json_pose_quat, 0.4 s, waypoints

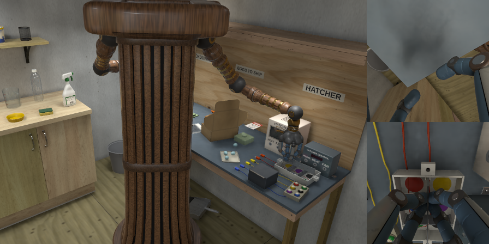R -60 -769 916, -5 -2 -100, -14 -99 3, 3, tips 0 -11 178, 12 0 178, 0 11 178, -11 -1 178. L 729 88 1019, 0 -1 -100, -67 -74 1, 46, tips 0 32 163, 144 0 159, 0 -33 163, -146 0 157. Base. Camera -1605 -22 1858, 91 -7 -42, -6 -100 3
{"right": {"position": [-0.060, -0.769, 0.916], "rotation": [0.011, 0.997, -0.073, -0.026], "gripper": 0.003, "thumb": [0.000, -0.011, 0.178], "index": [0.012, 0.000, 0.178], "middle": [0.000, 0.011, 0.178], "ring": [-0.011, -0.001, 0.178]}, "left": {"position": [0.729, 0.088, 1.019], "rotation": [0.003, 0.933, -0.359, 0.000], "gripper": 0.046, "thumb": [0.000, 0.032, 0.163], "index": [0.144, 0.000, 0.159], "middle": [0.000, -0.033, 0.163], "ring": [-0.146, 0.000, 0.157]}, "base": [0.000, 0.000, 0.000]}

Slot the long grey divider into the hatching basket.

{"right": {"position": [-0.059, -0.767, 0.909], "gripper": 0.000, "thumb": [0.001, 0.006, 0.167], "index": [-0.010, -0.009, 0.163], "middle": [-0.006, -0.012, 0.162], "ring": [0.012, 0.003, 0.162]}, "left": {"rotation": [0.004, 0.933, -0.359, 0.000], "thumb": [0.000, 0.033, 0.163], "index": [0.147, 0.000, 0.156], "ring": [-0.146, 0.000, 0.158]}}
